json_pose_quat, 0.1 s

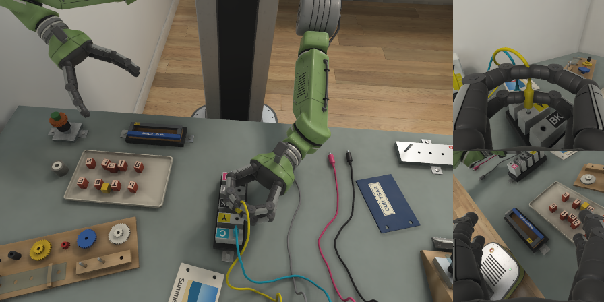R 362 -333 151, 54 62 -57, 65 -74 -18, 126, tips 18 -74 147, 18 74 147, -18 74 147, -18 -74 147. L 656 -70 105, 70 -71 2, -71 -70 -1, 0, tips 19 6 129, 18 -3 129, -18 -10 128, -18 12 129. Base. Camera 859 -98 625, -55 3 -84, 7 100 -1
{"right": {"position": [0.362, -0.333, 0.151], "rotation": [0.237, -0.843, -0.272, -0.399], "gripper": 0.126, "thumb": [0.018, -0.074, 0.147], "index": [0.018, 0.074, 0.147], "middle": [-0.018, 0.074, 0.147], "ring": [-0.018, -0.074, 0.147]}, "left": {"position": [0.656, -0.070, 0.105], "rotation": [0.274, 0.645, -0.274, 0.659], "gripper": 0.000, "thumb": [0.019, 0.006, 0.129], "index": [0.018, -0.003, 0.129], "middle": [-0.018, -0.010, 0.128], "ring": [-0.018, 0.012, 0.129]}, "base": [0.000, 0.000, 0.000]}

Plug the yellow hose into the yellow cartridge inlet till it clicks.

{"right": {"rotation": [0.237, -0.843, -0.273, -0.400]}, "left": {"position": [0.656, -0.071, 0.105], "rotation": [0.274, 0.646, -0.274, 0.658], "thumb": [0.019, -0.014, 0.113], "index": [0.018, 0.026, 0.102], "middle": [-0.018, 0.019, 0.106], "ring": [-0.018, -0.019, 0.105]}}
